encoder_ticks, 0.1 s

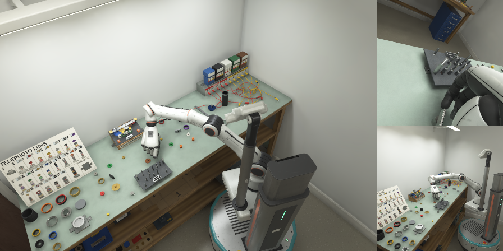R joints -51 48 50 -6 119 -152, 369 566 830, 0 0 -100, -95 30 0, 26, tips 23 33 154, 24 100 156, 9 61 105, -14 57 92, -31 57 81. Torso joints 314. Base. Camera -673 519 2110, 69 -12 -72, -23 -97 -7
1468,2596,2615,1981,3397,317,26,23,33,154,24,100,156,9,61,105,-14,57,92,-31,57,81,314,0,0,2048

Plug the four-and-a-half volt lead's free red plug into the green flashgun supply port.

1468,2592,2610,1976,3407,317,26,23,34,154,23,99,156,9,62,105,-14,57,93,-30,57,83,314,0,0,2048
